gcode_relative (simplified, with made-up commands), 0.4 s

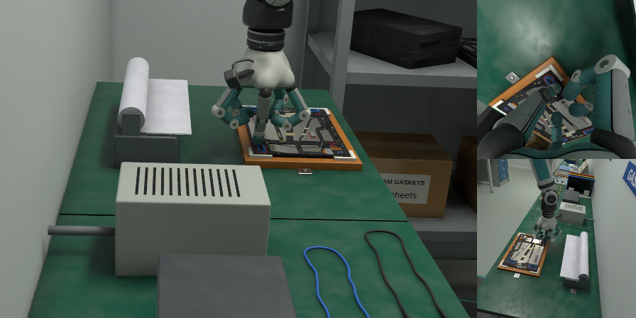R 522 267 40, 0 0 -100, 15 -99 0, 20, tips 0 0 147, 26 -8 108, 16 22 108, -15 22 108, -26 -8 108. Base. Camera 503 1506 488, 4 -93 -37, -100 -6 6

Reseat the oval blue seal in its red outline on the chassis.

G91 G1 X-1.3 Y3.2 Z-6.1 A0.0 B0.0 C0.0 S20.4
